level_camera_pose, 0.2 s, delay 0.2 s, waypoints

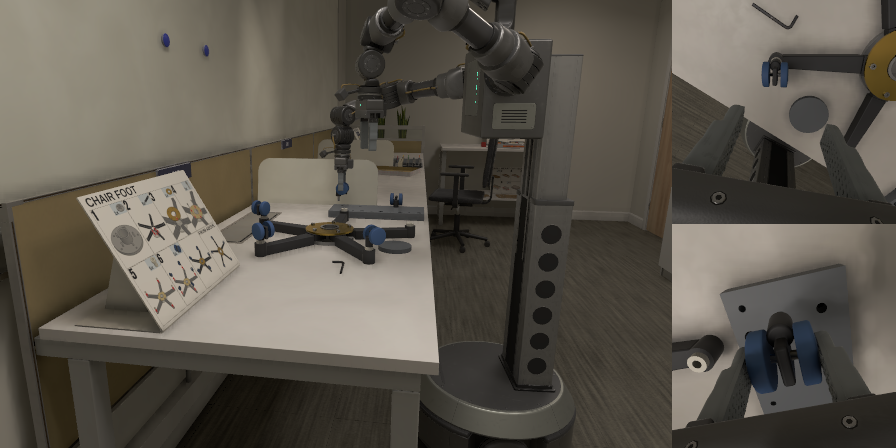R 25 315 1942, -1 100 -5, 16 5 99, 51. L 88 99 1316, 0 100 0, -23 0 97, 65. Base. Camera 429, 0 24 97, 100 0 0
R506579735499600495516505599051 L522525579500600500477500597065 B500500500

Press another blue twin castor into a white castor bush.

R505578731499600497556503583041
